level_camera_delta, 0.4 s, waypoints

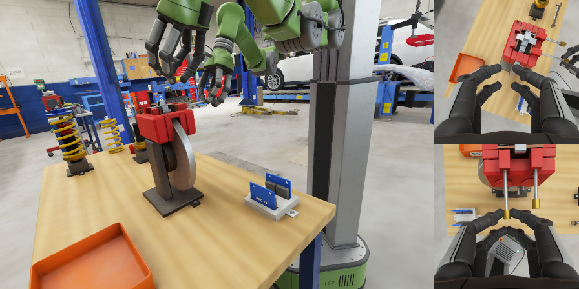R -27 69 619, -33 90 -27, -63 0 78, 6, tips 18 -10 145, 18 12 145, -18 5 145, -18 -4 145. L -89 -17 430, -44 85 30, 56 0 83, 18, tips 18 17 147, 18 -16 147, -18 -16 146, -18 16 146. Base. Camera 331, -4 32 95, 99 11 0

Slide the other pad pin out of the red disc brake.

R510501507501500499502t500499500i500501500m500501500r500498500 L500500500500500500501t500500499i500500500m500500500r500500500 B500500500
